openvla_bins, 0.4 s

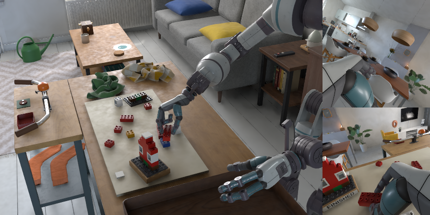R 29 99 1677, -8 98 -15, -98 -5 21, 13, tips 21 36 153, 23 83 154, 9 55 79. L 192 201 1086, -89 27 38, 30 -31 90, 119, tips 21 14 152, 30 -130 154, 6 -130 154. Base. Camera 1030, -4 -85 -52

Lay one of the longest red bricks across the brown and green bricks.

103 94 184 130 166 152 0 128 128 128 128 128 128 128 128 128 128 128 128 128 128 128 255 128 128 128 128 128 128 128 128 128 128 128 128
